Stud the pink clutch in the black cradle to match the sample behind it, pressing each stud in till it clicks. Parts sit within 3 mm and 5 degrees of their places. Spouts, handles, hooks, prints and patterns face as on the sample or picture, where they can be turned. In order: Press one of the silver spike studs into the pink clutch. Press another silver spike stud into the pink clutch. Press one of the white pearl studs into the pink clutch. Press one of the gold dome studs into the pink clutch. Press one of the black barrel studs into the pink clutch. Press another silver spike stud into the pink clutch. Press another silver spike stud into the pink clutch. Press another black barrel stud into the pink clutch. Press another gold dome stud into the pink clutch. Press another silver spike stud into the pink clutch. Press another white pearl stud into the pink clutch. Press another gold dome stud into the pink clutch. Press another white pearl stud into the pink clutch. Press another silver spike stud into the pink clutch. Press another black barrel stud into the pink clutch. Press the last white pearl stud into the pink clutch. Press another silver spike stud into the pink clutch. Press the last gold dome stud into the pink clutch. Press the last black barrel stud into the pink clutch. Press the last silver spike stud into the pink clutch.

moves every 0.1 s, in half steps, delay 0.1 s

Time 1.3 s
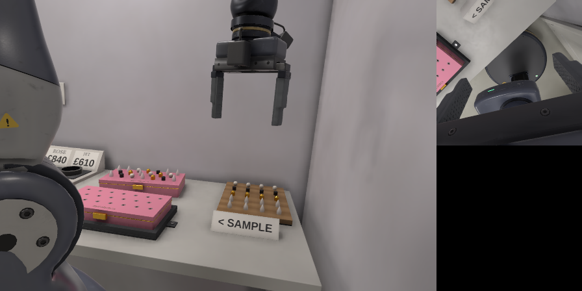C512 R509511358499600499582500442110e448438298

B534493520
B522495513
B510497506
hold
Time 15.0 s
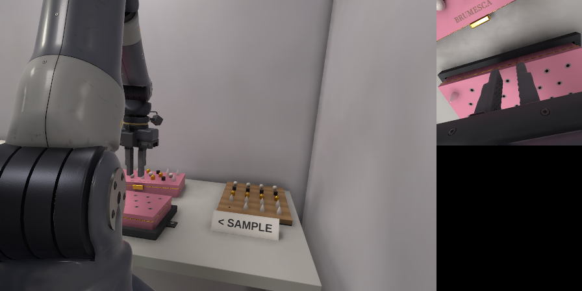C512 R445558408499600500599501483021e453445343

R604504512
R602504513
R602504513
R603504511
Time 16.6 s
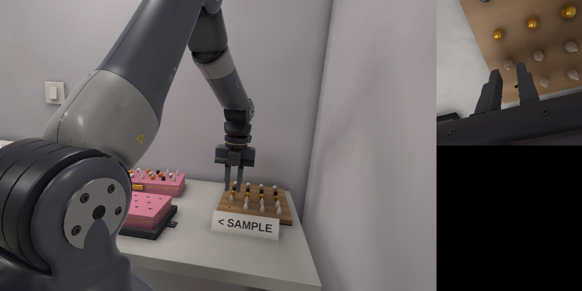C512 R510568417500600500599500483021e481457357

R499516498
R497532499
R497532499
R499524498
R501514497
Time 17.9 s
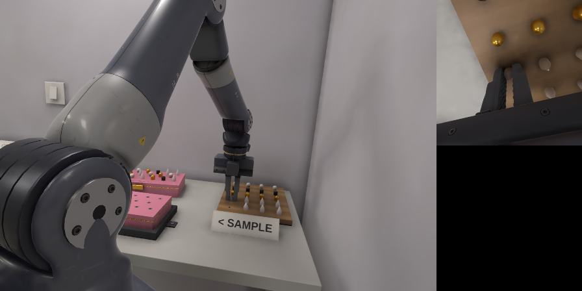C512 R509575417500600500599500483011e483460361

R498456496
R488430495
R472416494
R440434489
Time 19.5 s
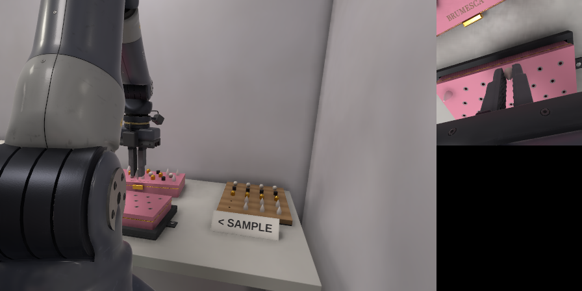C512 R441557405501600500599499483011e452444341

R402502482
R424510486
R452516491
R479516495
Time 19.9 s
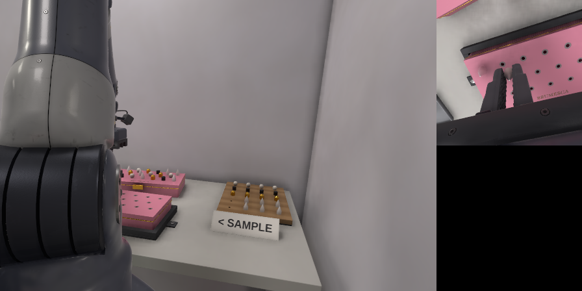C512 R422559402501600500599499483011e445445341

R496512500
hold
R502500499
hold
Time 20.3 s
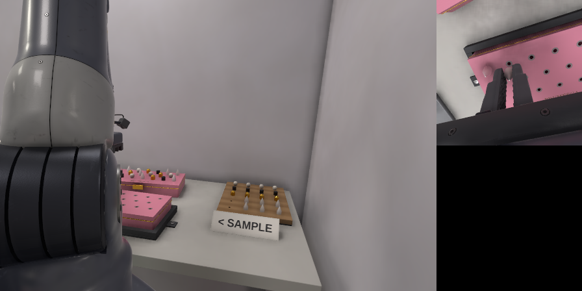C512 R421561402500600500599500483011e443446343

hold
hold
hold
R502500499
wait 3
R502510499
R502520499
R502524499
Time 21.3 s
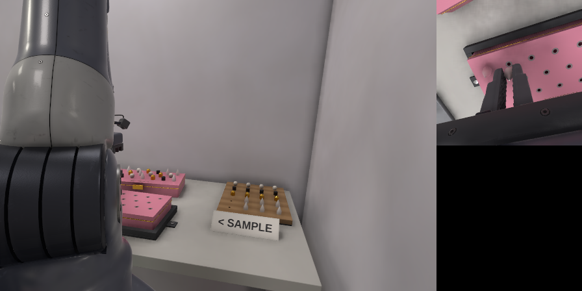C512 R421562402500600500599500483011e443446344

R502520499
R502520499
R502520499
R502518499
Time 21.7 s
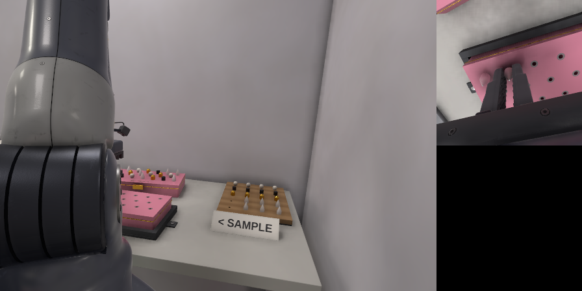C512 R421567402500600500599500483011e442448347

R502522499
R502524499
R502520499
R502508499
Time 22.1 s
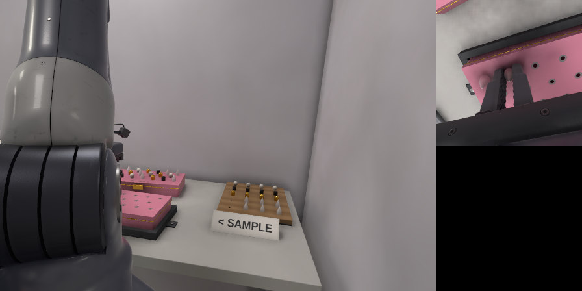C512 R421568402500600501599500483012e442448348

R501498497
R501496497
R502494499
hold
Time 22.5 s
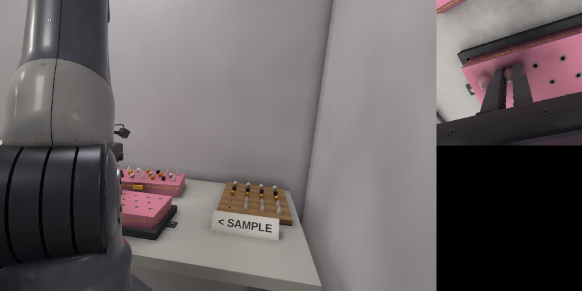C512 R421568402500600500599500483011e442448347

hold
hold
hold
R501496497500500500510
hold
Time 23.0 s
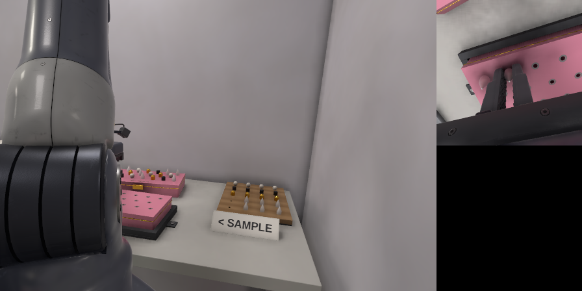C512 R421567402500600500599500483011e442448347

hold
hold
R502488499
R502468499
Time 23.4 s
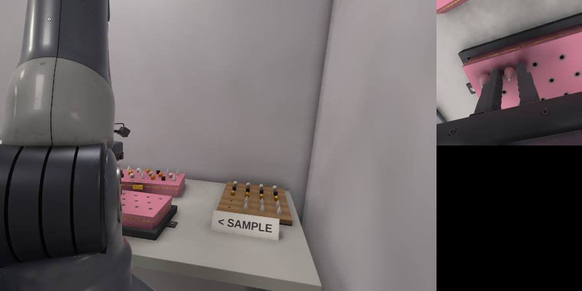C512 R421567402500600500599500483021e442448347

R516456505
R542452519
R570464533
R588488542
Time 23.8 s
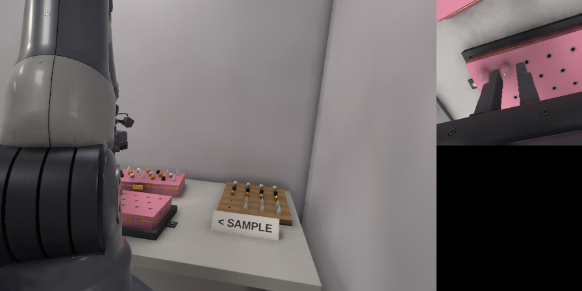C512 R425559404500600500599500483021e445446343

R595502547
R599504549
R600504547
R600504547
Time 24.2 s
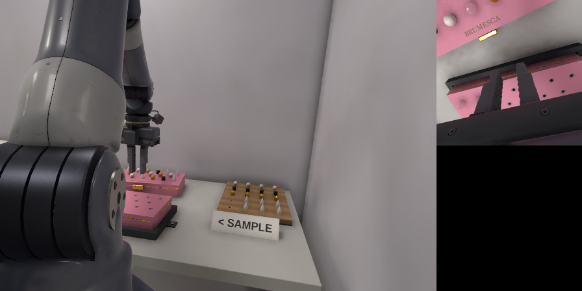C512 R444557415500600500599500483021e452447348

R600504547
R597506546
R597506546
R598504548
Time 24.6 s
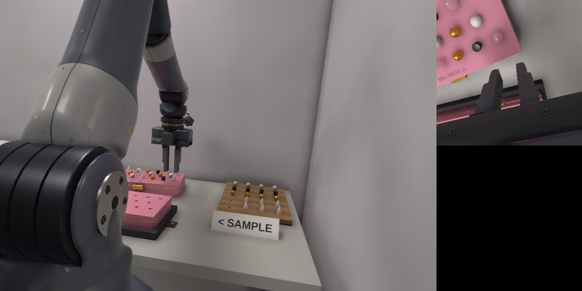C512 R466559425499600500599501483021e461452356

R600504547
R600504547
R597504546
R594504545
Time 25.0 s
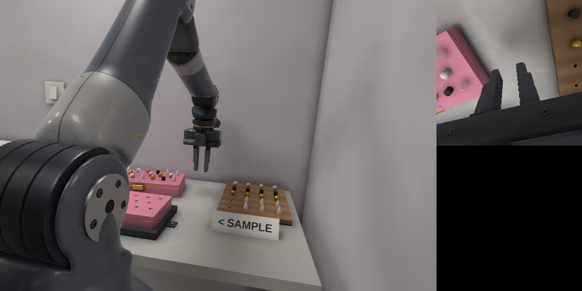C512 R488560437499600500599501483021e471460365

R594510545
R592520544
R575528535
R550534521
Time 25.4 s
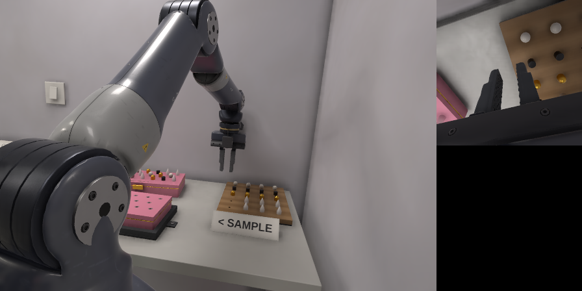C512 R508563447499600500599501483021e482472374

R524526510
R506510503
R500500500
R499498498
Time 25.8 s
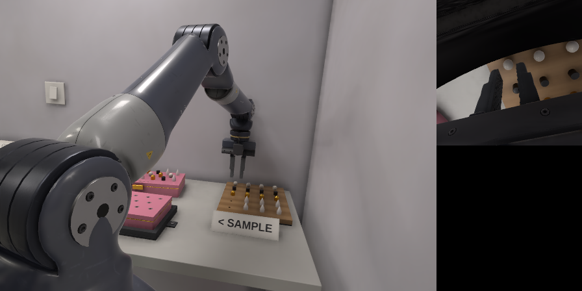C512 R515568451499600500599501483021e486479378

hold
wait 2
R498496496
hold
hold
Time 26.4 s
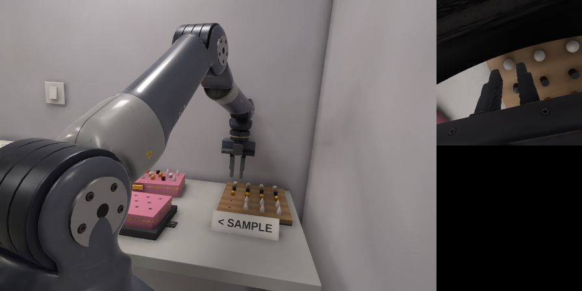C512 R515568451500600500599500483021e486478377

hold
R500516500
R500532500
R500534500
R499524498
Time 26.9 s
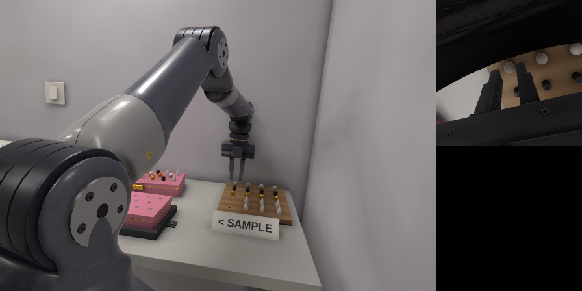C512 R515572451500600500599500483021e486480378

R501512497
hold
hold
R499498498500500500479
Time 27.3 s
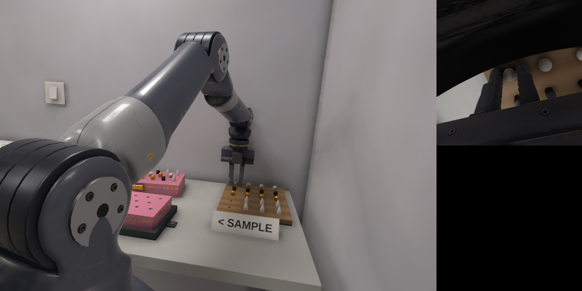C512 R515575451500600500599500483021e487482379

hold
hold
hold
R501496497
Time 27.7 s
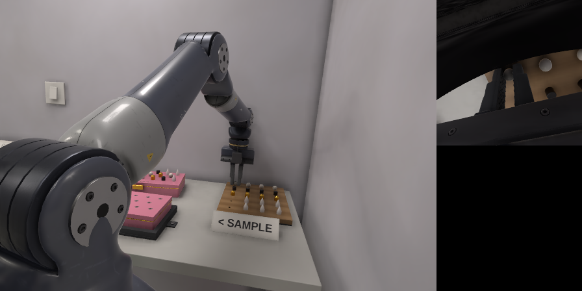C512 R515575451500600500599500483013e487482379

R501478497
R498456496
R492430493
R479416486
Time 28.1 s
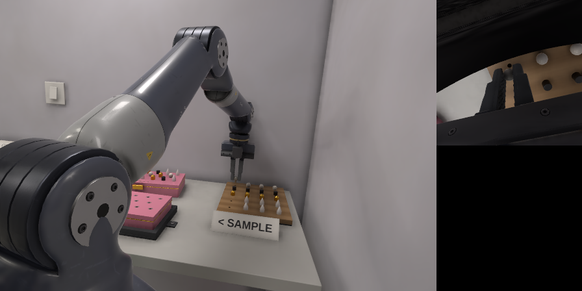C512 R514569451500600500599500483013e486479378

R452432469
R425462454
R413484447
R410494446
